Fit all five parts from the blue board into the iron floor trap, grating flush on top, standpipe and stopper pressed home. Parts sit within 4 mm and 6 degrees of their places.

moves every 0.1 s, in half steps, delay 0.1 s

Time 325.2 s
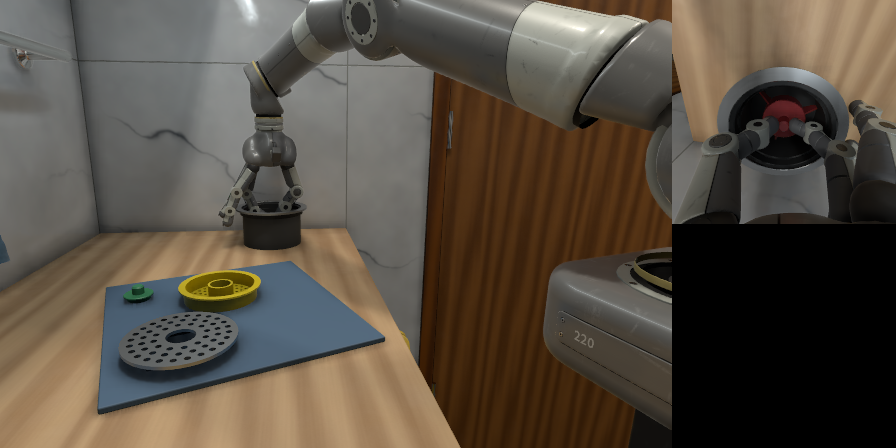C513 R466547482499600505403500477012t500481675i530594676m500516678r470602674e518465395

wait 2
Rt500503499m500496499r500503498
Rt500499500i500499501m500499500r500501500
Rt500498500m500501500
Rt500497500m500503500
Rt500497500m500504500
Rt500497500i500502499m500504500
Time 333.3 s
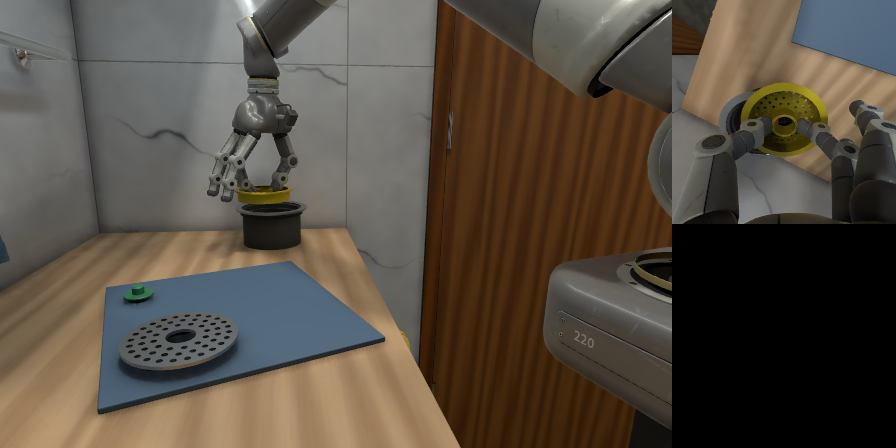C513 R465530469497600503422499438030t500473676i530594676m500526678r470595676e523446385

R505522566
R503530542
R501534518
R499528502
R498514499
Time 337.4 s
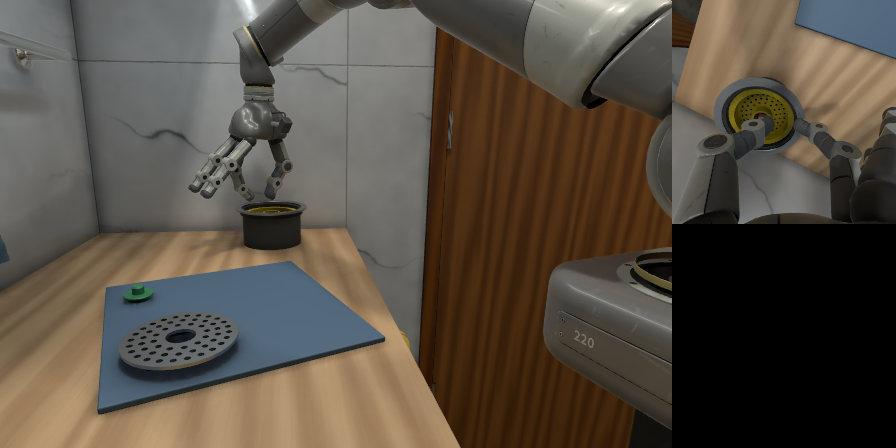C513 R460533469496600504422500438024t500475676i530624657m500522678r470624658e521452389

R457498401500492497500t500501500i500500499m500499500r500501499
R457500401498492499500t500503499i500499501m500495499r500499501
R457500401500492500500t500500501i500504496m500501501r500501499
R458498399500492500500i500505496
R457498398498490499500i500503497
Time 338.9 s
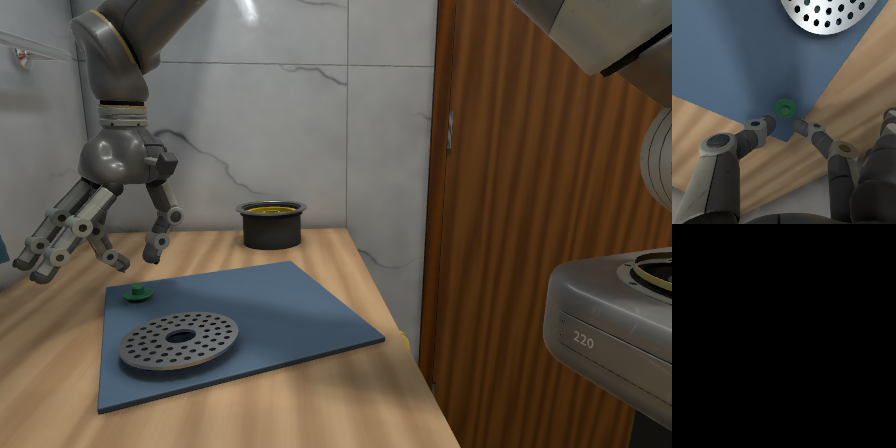C513 R429546398496600504438501422020t500477676i530625657m500521678r470625657e513437353

R500516500
R500504500
hold
hold
hold
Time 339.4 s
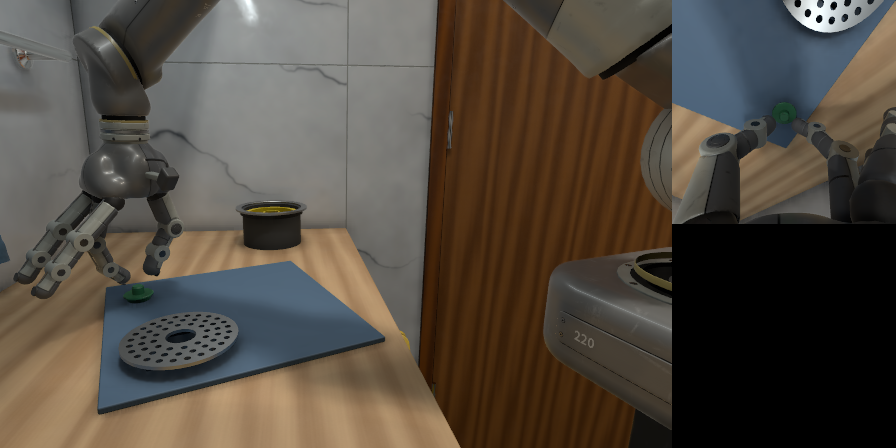C513 R429549398496600503438500422020t500477676i530625657m500521678r470625657e512438354

hold
R502508501
R502516501
R499520502
R499518502
R500514500
R501510498
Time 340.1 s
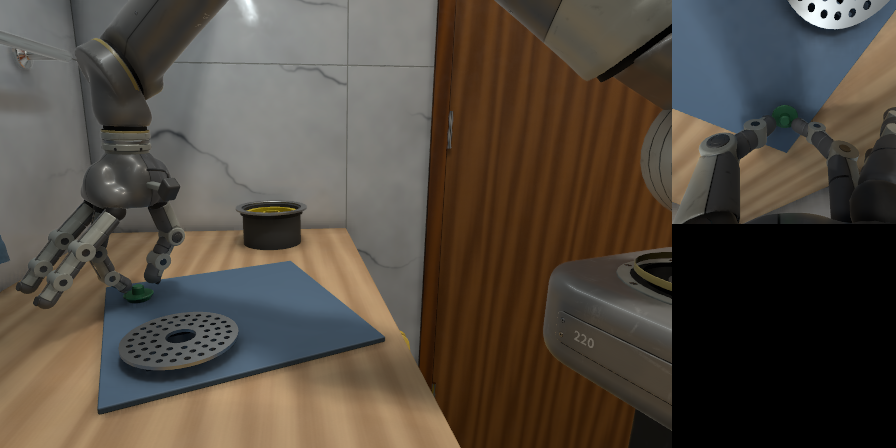C513 R429553398496600503438500422020t500477676i530625657m500521678r470625657e510440354

hold
R500502500
Rt500505500m500495500
Rt500506500
Rt500506500m500495500
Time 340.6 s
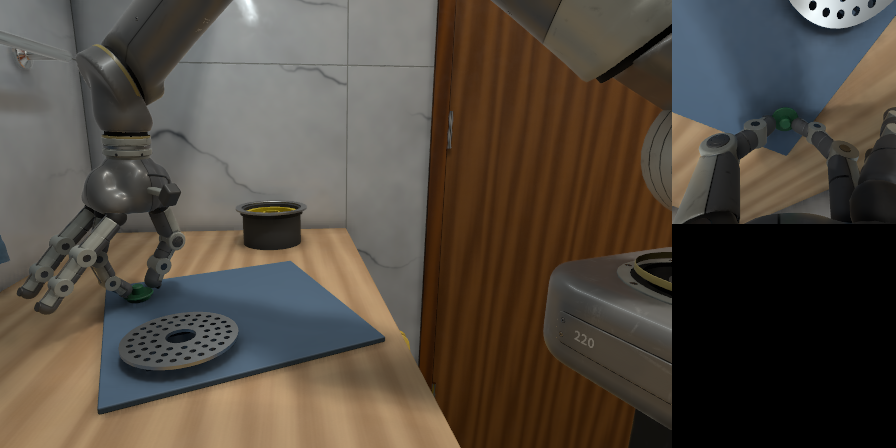C513 R429554398496600503438500422019t500478676i530625657m500520678r470625657e510440354

Rt500506500m500498500
Rt500502499m500497499
Rt500505498i500496503m500492497r500497503
Rt500507496i500493506m500488495r500493506
Rt500507497i500493506r500493506
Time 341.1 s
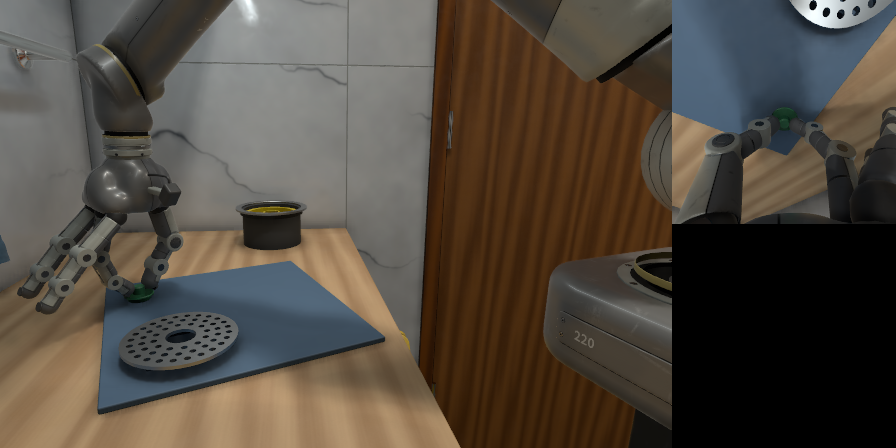C513 R429554398496600503438500422011t500482676i530623658m500517678r470624658e510440355

Ri500492506r500492506
Ri500492506r500492506
Ri500492506r500492506
Ri500492505r500492505
Ri500492505r500492505
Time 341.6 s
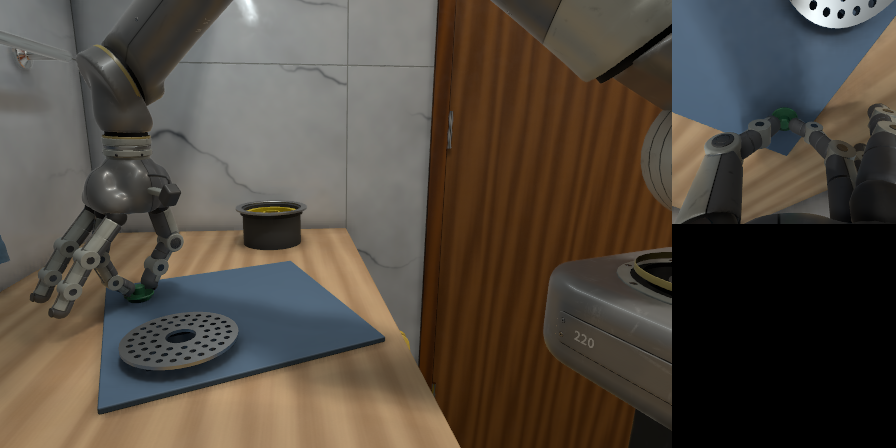C513 R429554398496600503438500422010t500483676i530611667m500517678r470612667e510440354

R500496500i500492505r500492505
R501478498t500506498i500492505m500491497r500492505
R505460494t500505498i500495503m500492497r500494503e512482484
R524454471i500499500r500499500
R542462444i500503498r500503498
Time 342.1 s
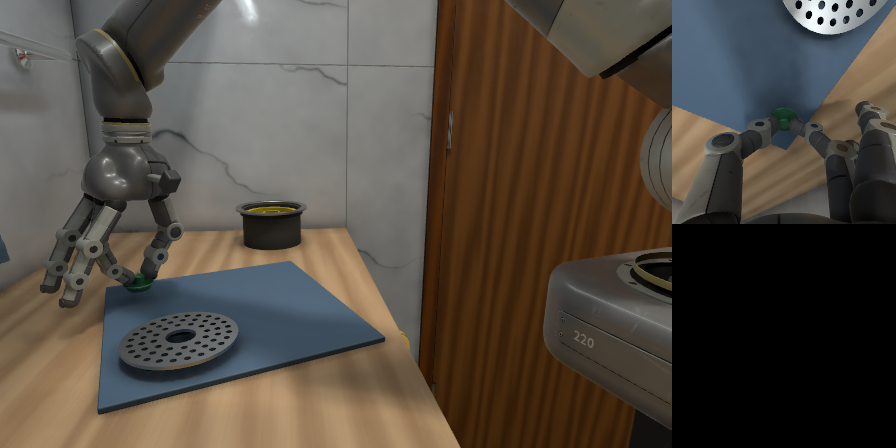C513 R430548397496600504438500422011t500483676i530601674m500517678r470600674e512438353

R558478426
R564492418i500504498r500504498
R566500415
R565500416
R560502423
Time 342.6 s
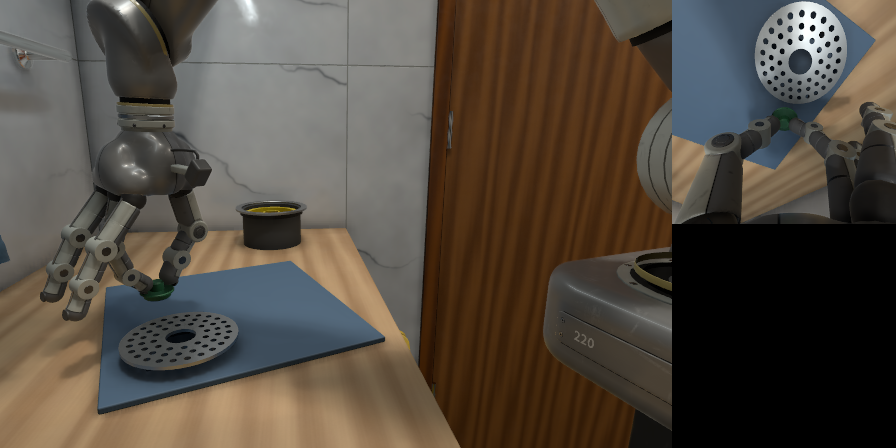C513 R447545375495600504438500422011t500483676i530605671m500517678r470605671e526424342

R553506432
R537516453
R519522474
R507516490
R502506497498500499500
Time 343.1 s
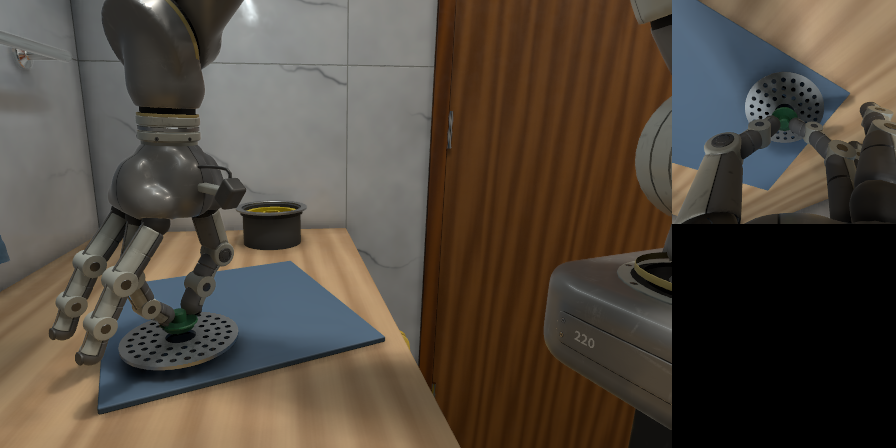C513 R457548362496600504438500422011t500483676i530605671m500517678r470605671e535418336

hold
hold
hold
R500502500
R502506501
R502510501
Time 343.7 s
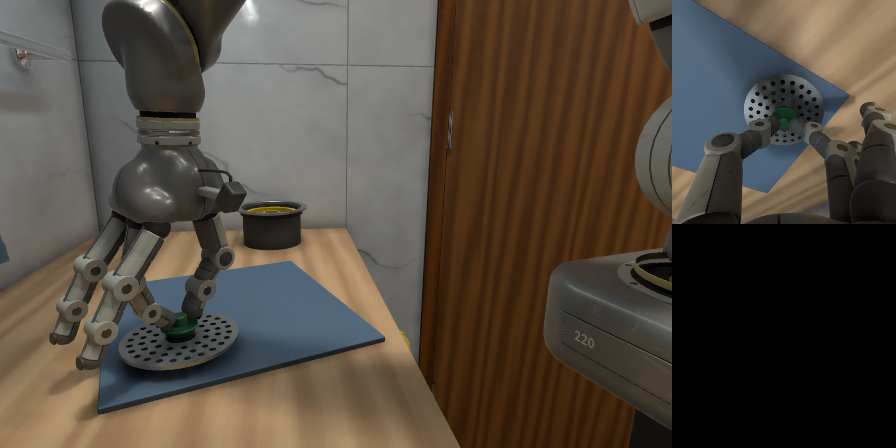C513 R457549362496600503438500422011t500483676i530605671m500517678r470605671e534418336

R500512500
R500510500
R500510500
R500514500
R500520500
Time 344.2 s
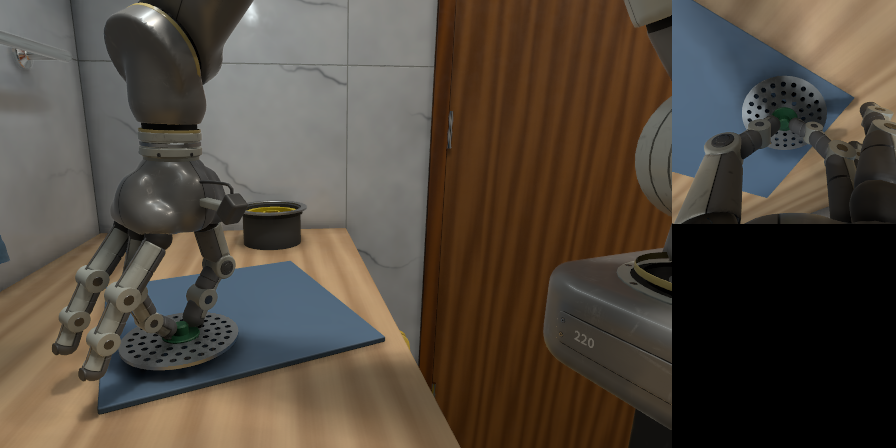C513 R457551362496600503438500422011t500483676i530605671m500517677r470605671e533419337

R500526500
R500532500
R500532500
hold
R503520500t500507498i500497501m500490498r500497501
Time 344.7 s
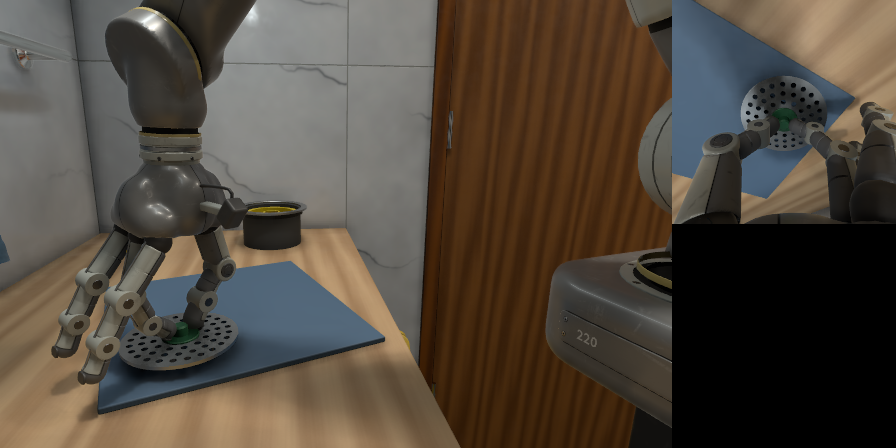C513 R457552362495600503438500422011t500482675i530605671m500516676r470605671e532420337

R503512500t500508498i500495502m500489498r500495503
R503504500i500494503r500493504
R503498500i500494503r500494503
R500498500
hold
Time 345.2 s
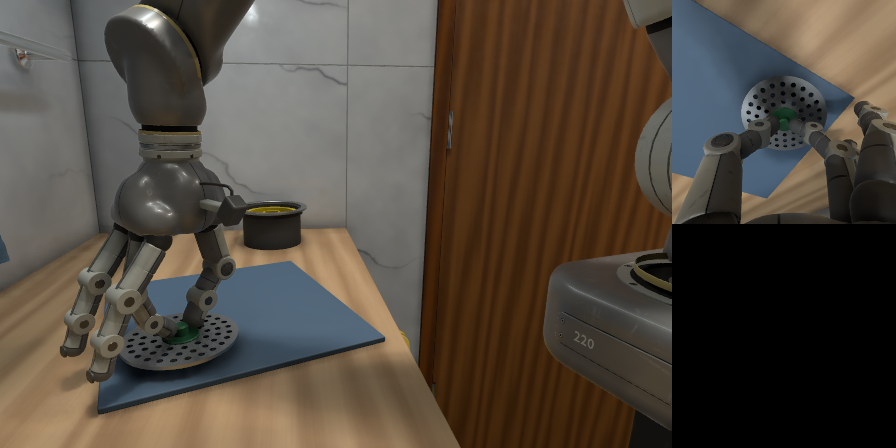C513 R457552362496600503438500422010t500483676i530598674m500516678r470598675e532419337

Rt500505498i500501499m500492497r500502499
Ri500505498r500505497
Rt500504499i500504498m500494498r500504498
Rt500502500i500500501m500498500r500499500
Rt500499500i500496502m500501500r500496502
Rt500498500m500502500
Rt500497500m500503500r500498501
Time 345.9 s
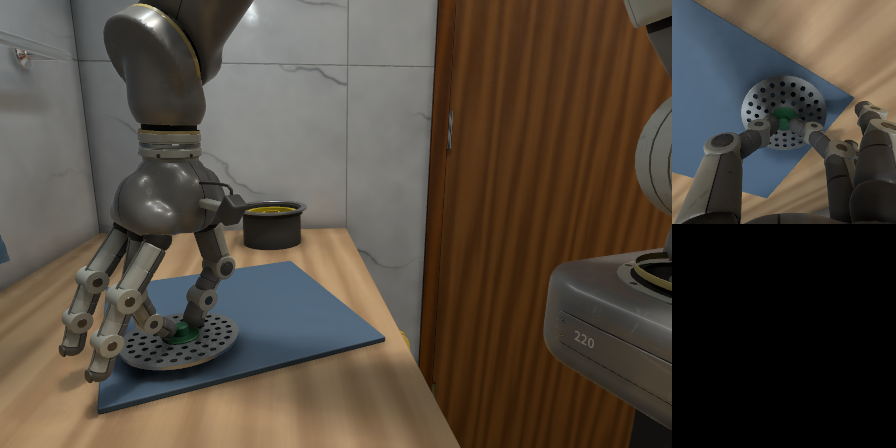C513 R457552362496600503438500422012t500482676i530599674m500517678r470598674e532419337

Rt500496500m500504500
Rt500493500i500514492m500507500r500513493
Ri500518489m500508500r500520488
Ri500519488
Ri500514490m500501500r500513491
Ri500510492r500509493
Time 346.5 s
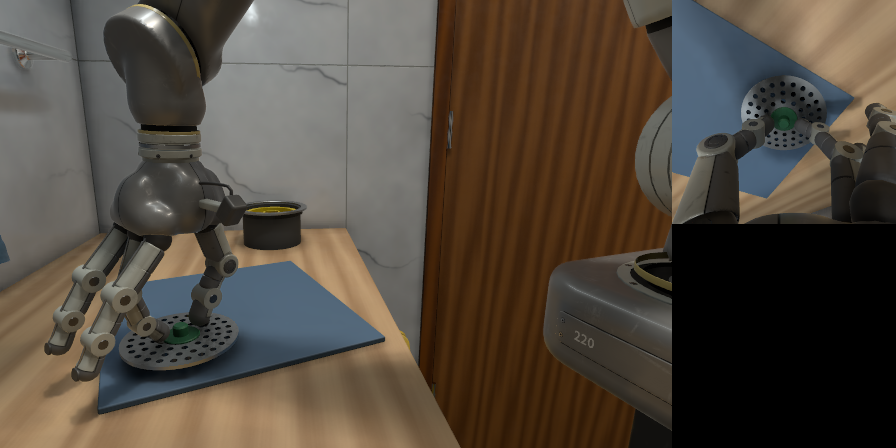C513 R457552362496600503438500422028t500474676i530613666m500526678r470613666e532419337

R500502497i500507494r500508494
R499504494t500505499i500505496m500497500r500506495
Rt500506499m500496500
Rm500496500
R500502500t500505500m500496500
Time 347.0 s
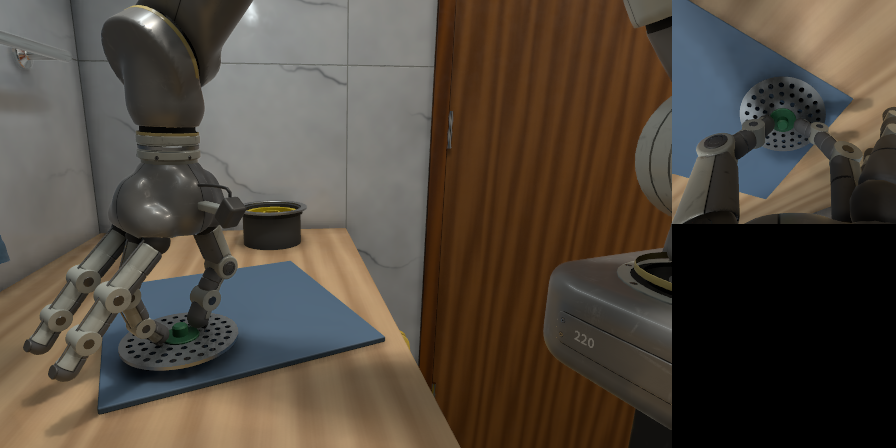C513 R457552361496600503438500422024t500476676i530625657m500523678r470624657e532419336

Rt500504500m500496500
Rt500504500m500501500
Rt500502499m500495498r500500501
Rt500509496i500494505m500484494r500495504
Rt500515493i500493506m500473489r500493506
Rt500517493i500493506m500471487r500493506
Ri500492506m500471487r500492506
